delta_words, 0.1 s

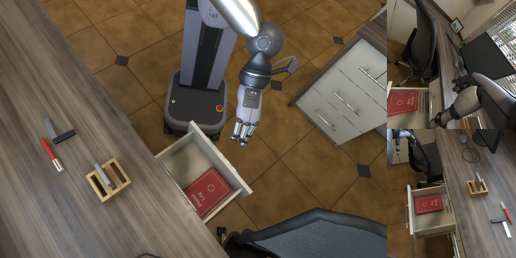R 175 496 235, 0 100 0, -11 0 -99, 77, tips 13 -10 103, 16 89 104, 3 70 103, -11 75 103. Camera 1086, 10 91 40, 99 -11 0

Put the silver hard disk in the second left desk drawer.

R right 0 close 17t500500500i497500500m502466463r502458456
